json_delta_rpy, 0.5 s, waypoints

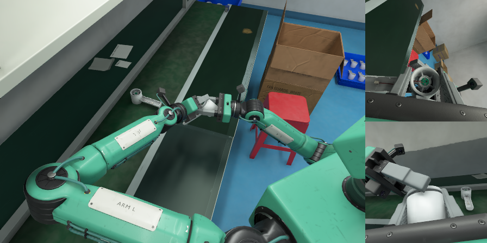R 595 55 220, 56 83 0, 83 -56 1, 55. L 595 50 237, 38 -88 -28, -46 -44 77, 55. Camera 18 416 878, 59 -30 -75, -43 -90 2

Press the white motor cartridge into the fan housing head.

{"right": {"position": {"x": 0.3, "y": -0.5, "z": -1.1}, "rotation": {"roll": 0.1, "pitch": -0.2, "yaw": -0.1}, "grip": 0.41}, "left": {"position": {"x": 1.3, "y": 3.2, "z": 3.0}, "rotation": {"roll": -0.3, "pitch": 0.1, "yaw": 0.3}, "grip": 0.63}}
